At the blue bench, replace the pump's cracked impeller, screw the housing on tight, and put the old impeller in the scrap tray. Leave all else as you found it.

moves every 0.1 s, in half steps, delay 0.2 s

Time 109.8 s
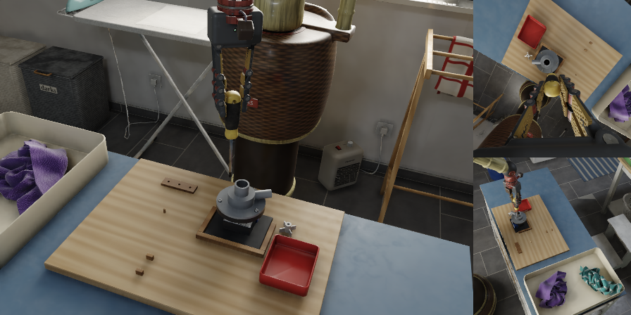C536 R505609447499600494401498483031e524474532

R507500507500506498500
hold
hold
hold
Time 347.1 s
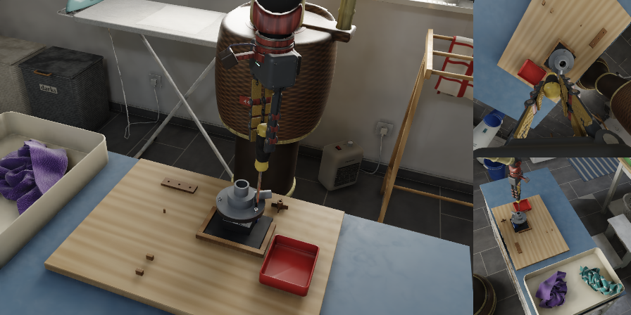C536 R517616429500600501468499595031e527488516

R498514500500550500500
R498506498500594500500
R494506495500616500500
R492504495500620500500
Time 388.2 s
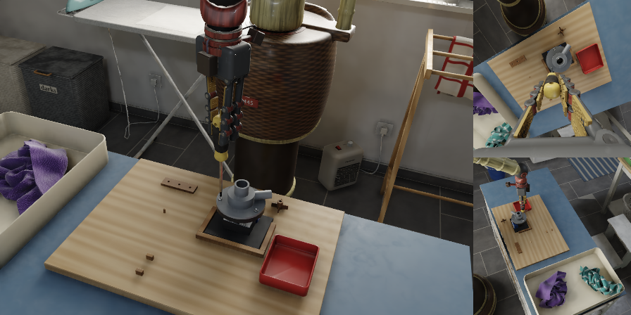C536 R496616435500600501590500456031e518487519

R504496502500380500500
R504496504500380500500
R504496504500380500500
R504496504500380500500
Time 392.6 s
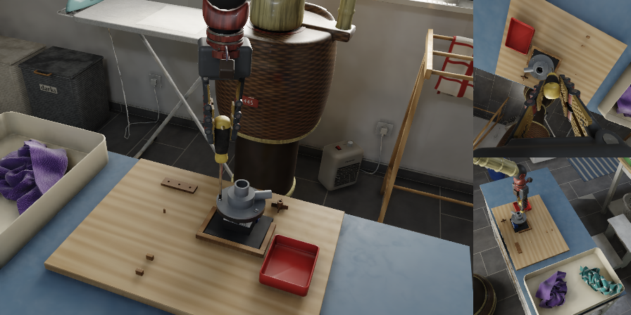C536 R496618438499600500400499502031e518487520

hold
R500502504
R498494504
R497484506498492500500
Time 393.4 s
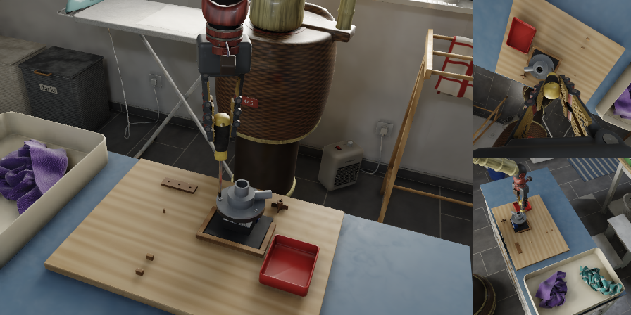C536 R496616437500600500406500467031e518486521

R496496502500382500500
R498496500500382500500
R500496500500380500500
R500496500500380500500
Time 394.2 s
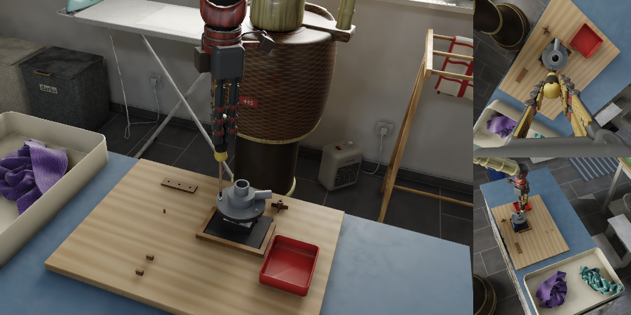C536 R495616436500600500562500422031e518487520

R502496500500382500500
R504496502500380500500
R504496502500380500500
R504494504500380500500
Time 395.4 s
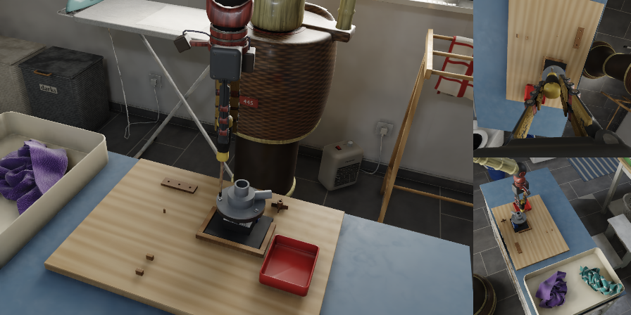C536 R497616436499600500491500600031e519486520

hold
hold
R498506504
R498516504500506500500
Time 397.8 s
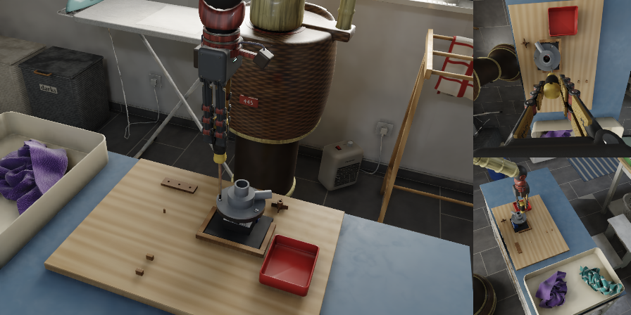C536 R495618437500600499443499418031e518487520

R504504504500620498500
R502504502500612498500
R500504502500572498500
R499504506498528500500
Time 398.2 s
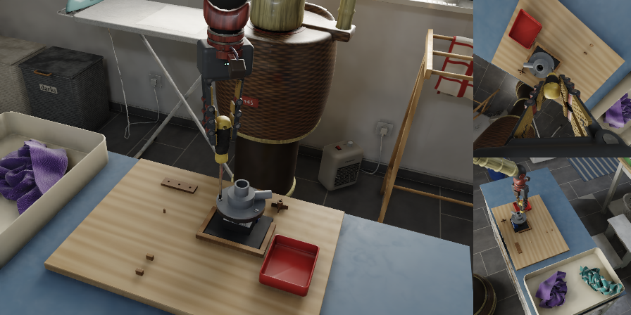C536 R496618437500600500400500491031e518487519

Re500514498
hold
R500504504
R500502504
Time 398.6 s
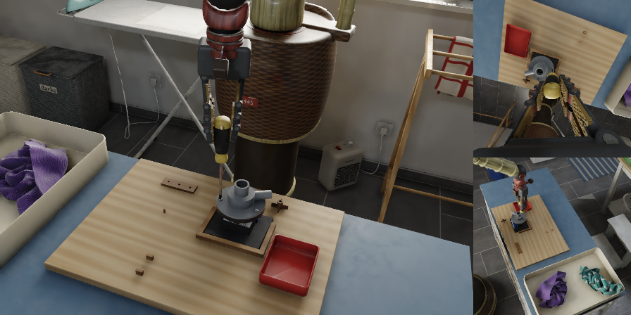C536 R496618438500600500400500503031e518487520

R498494504
R498484502500492500500
R496484502500450500500
R496488502500406500500
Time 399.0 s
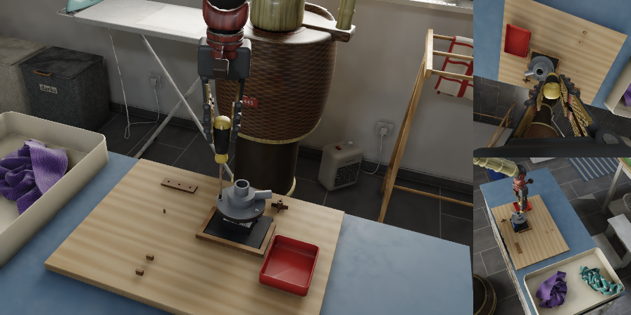C536 R496618437500600500400500501031e518487520

R496496504500386500500
R496496502500380500500
R498496502500380500500
R498496500500382500500
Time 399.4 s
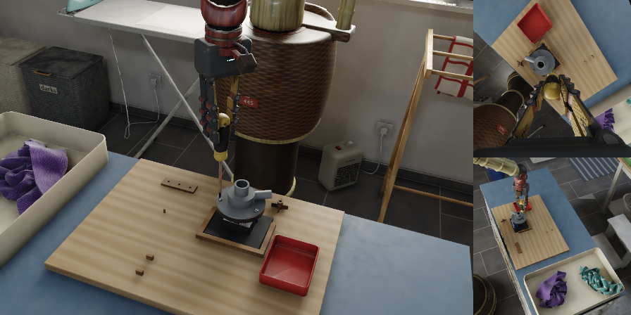C536 R495617437500600500429500430031e518486520

R498496500500380500500
R500496500500380500500
R498496500500380498500
R500496500500380500500
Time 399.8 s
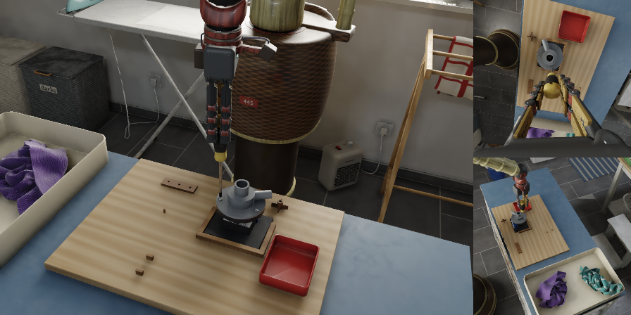C536 R495617436500600500511500401031e518487520

R500496498500382500500
R502496498500382500500
R504496500500380500500
R504496504498380500500
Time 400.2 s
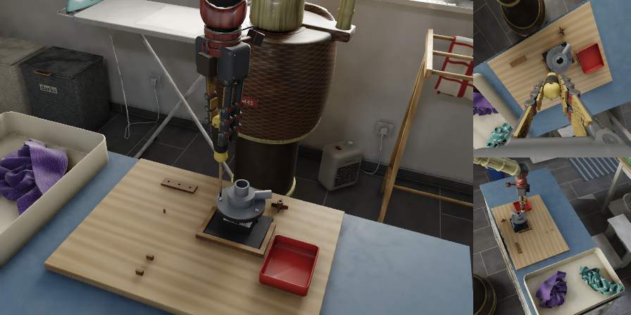C536 R496617435500600501584500446031e518487519

R503494506498380500500
R504494504500380500500
R502496504500380500500
R502498504500380500500
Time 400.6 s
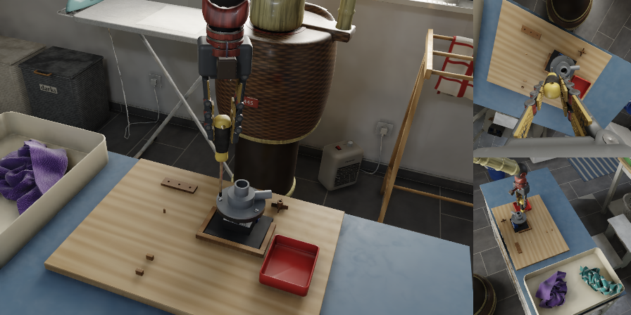C536 R497616436500600500595500532031e518487519

R502496504500380500500
R505496507500380502500
R501496506500380500500
R501496508500390500500
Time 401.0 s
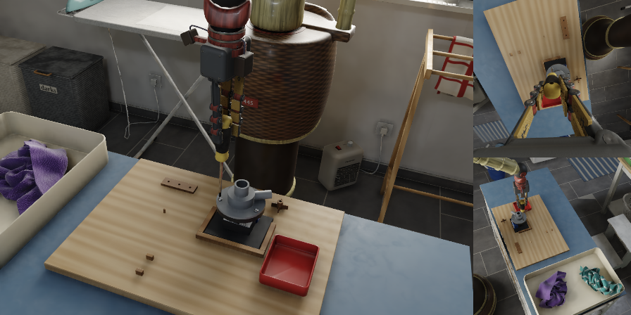C536 R497617436499600500533500594031e519487520

R499496506500430500500
hold
hold
hold
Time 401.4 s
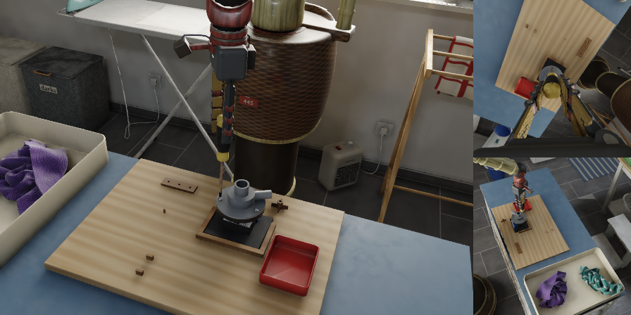C536 R497616436499600500481500598031e519486520

R500508504
R500518504500508500500
R498514502500548500500
R498508500498594500500
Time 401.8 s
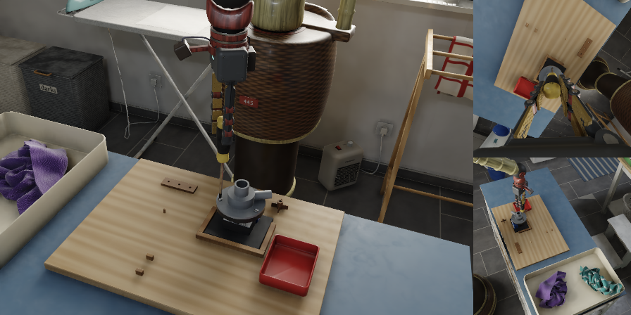C536 R498618436499600500483499599031e519487519

R494508497498616500500
R492506495500620500500
R490506499498620500500
R492506501498622502500
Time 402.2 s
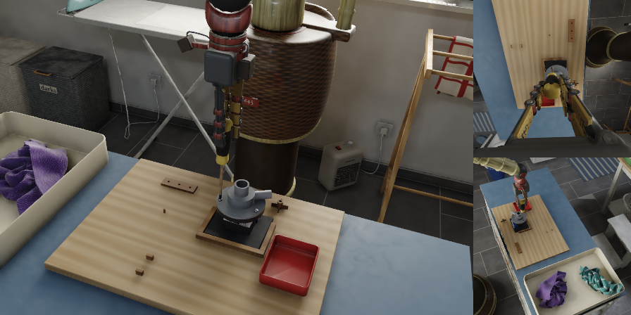C536 R497618435500600501557499582031e518488517

R489506505498622502500
R491506507498620502500
R491506507500620502500
R491504509500622502500
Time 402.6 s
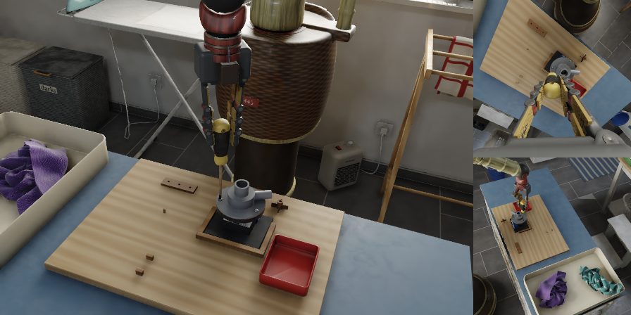C536 R495618435501600500600499507031e517488518

R493504511500622502500
R499504512500622504500
R497504510502620502500
R497504510502620500500
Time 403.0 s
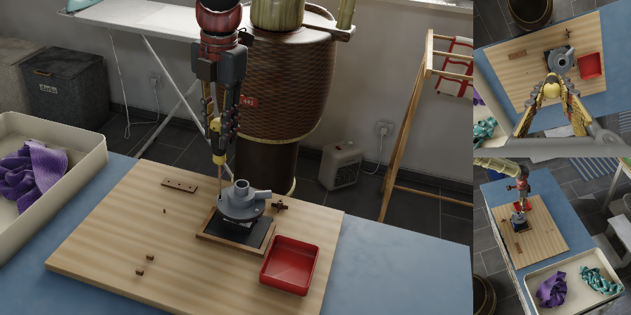C536 R495618436501600499559499419031e517488519

R499504510502622500500
R505504515500622502500
R505504513500620502500
R505504511500620500500
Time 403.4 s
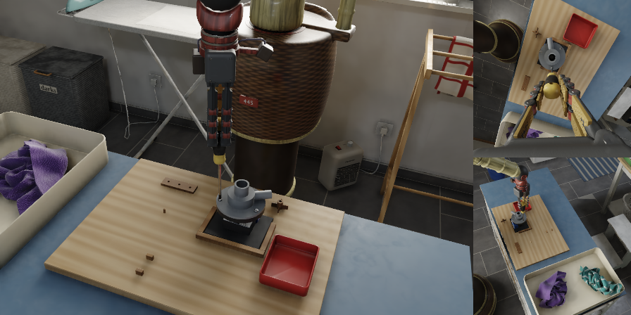C536 R495618437500600499473499404031e517487519

R504504504502622498500
R505504507500622498500
R504504504500622498500
R502504504498612498500
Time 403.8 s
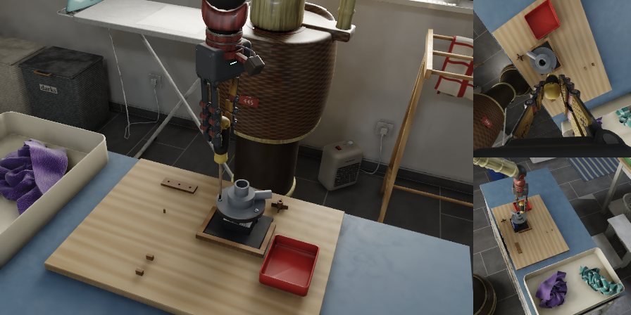C536 R496618438499600500413499451031e518487520

R500504500500570498500
R500504500500526500500
Re502514498
hold
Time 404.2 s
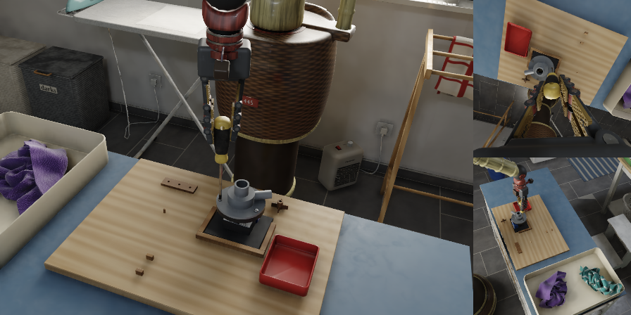C536 R496618437500600501400500502031e518487519

hold
R498494504
R498484504498494500500
R496482504498452500500
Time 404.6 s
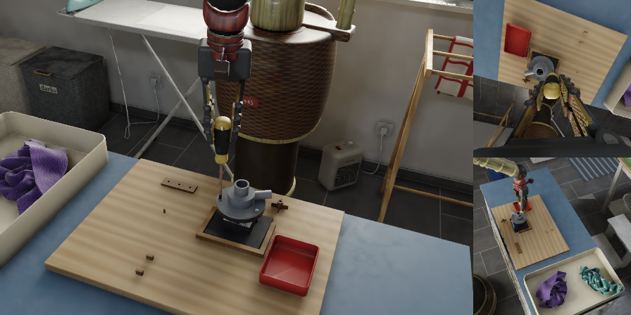C536 R496618437500600500400500502031e518487520

R495488506498406500500
R495494506500384500500
R496496502500380500500
R496496500500380500500
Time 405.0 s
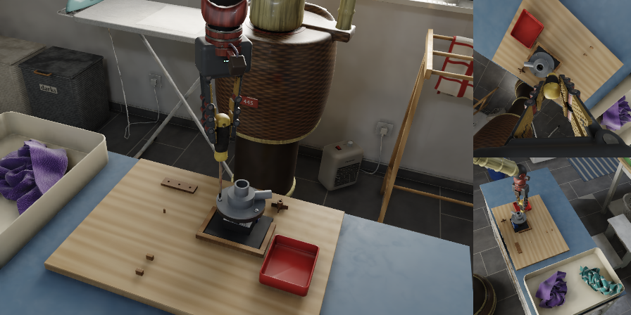C536 R495617437500600500422500438031e518486521

R496496500500382500500
R498496500500382500500
R498496500500380500500
R500496498500380500500
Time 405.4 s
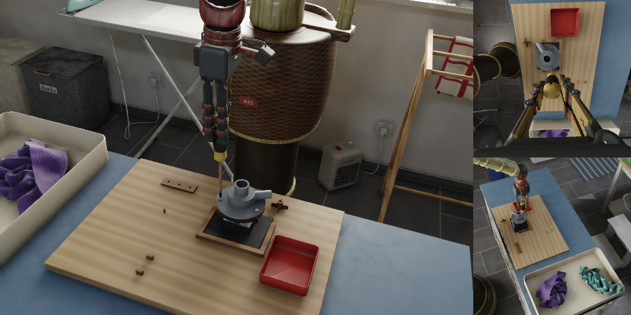C536 R495617437500600500488500401031e518487520

R500496498500380500500
R502496500500380500500
R502496500500380500500
R504496500500380500500
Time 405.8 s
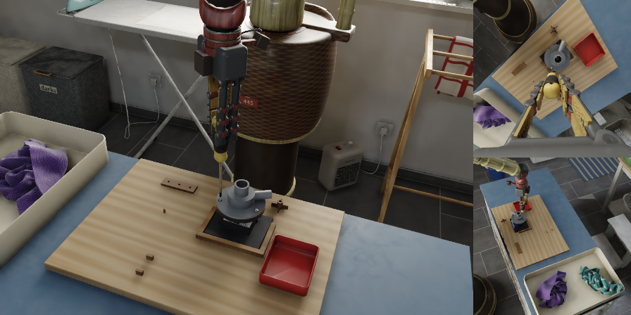C536 R495617436500600500570500429031e518487519

R504496500500382500500
R504496504498382500500
R503496506498380500500
R504496504500380500500
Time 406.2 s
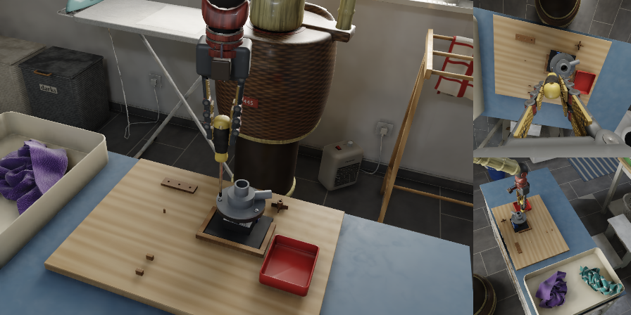C536 R496617435500600500599500510031e518487519

R501496506500380500500
R501498506500380500500
R501496506500380500500
R501496506500380500500
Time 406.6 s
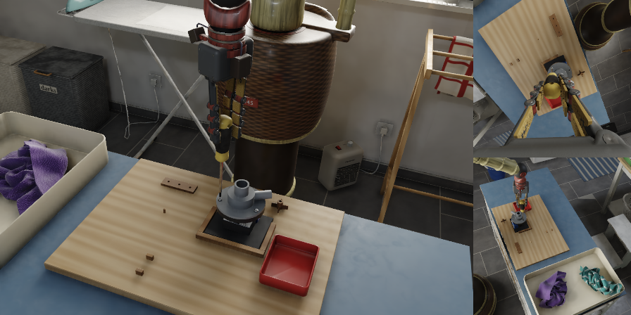C536 R497617436500600500554500584031e519487520

R501496506500388500500
R499496506500430500500
hold
R499496506498496500500
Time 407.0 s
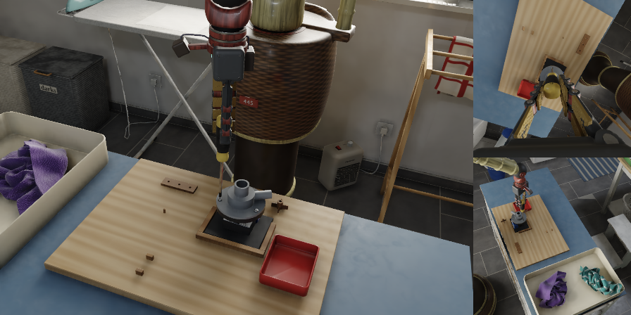C536 R497617436500600500482500598031e519487520

hold
hold
R498506504
R498516502500508500500
